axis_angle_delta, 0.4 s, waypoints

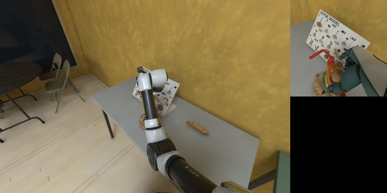R 629 -196 296, 22 26 -94, 76 -65 0, 55, tips 15 -1 125, 15 94 126, 6 43 74, -10 40 66, -22 39 59. Base. Camera 84 -23 722, 76 -19 -62, -24 -97 0

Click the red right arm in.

position: 2.2 -0.9 3.1; rotation: -0.25 0.23 -0.94 9.3; gripper: 3.4; thumb: 0.0 1.4 0.0; index: 0.0 -1.6 0.0; middle: 0.0 0.0 0.0; ring: 0.0 0.0 0.0; little: 0.0 0.0 0.0
base: 0.0 0.0 0.0
